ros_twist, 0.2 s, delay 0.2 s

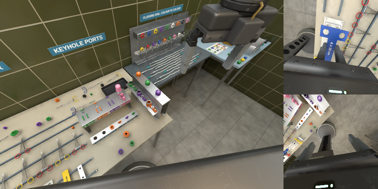R 328 -204 523, 0 0 -100, 0 -100 0, 110. L 87 532 135, 0 0 -100, 89 46 0, 27. Base. Camera 124 -9 699, 61 -9 -79, -14 -99 0

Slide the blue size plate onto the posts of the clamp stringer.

right_twist: {linear: {x: 0.000, y: 0.000, z: 0.000}, angular: {x: 0.00, y: 0.00, z: 0.00}}
right_gripper: {position: 0.110}
left_twist: {linear: {x: -0.003, y: -0.001, z: -0.009}, angular: {x: 0.00, y: 0.00, z: 0.00}}
left_gripper: {position: 0.022}
cmd_vel: {linear: {x: 0.000, y: 0.000}, angular: {z: 0.00}}
